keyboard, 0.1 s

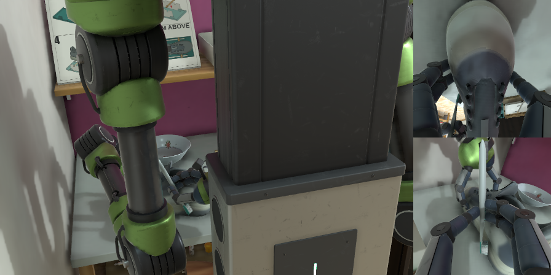R -111 592 978, -80 25 55, 47 -29 83, 4, tips 0 -11 145, 12 11 145, -12 9 145. L -203 648 1043, 36 93 10, 8 -13 99, 82, tips 0 49 145, 12 -53 147, -12 -48 146. Base. Camera 1458, -2 42 91, 100 5 0

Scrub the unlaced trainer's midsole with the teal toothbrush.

R> d8 f1 s1 q4 x4 L> x15
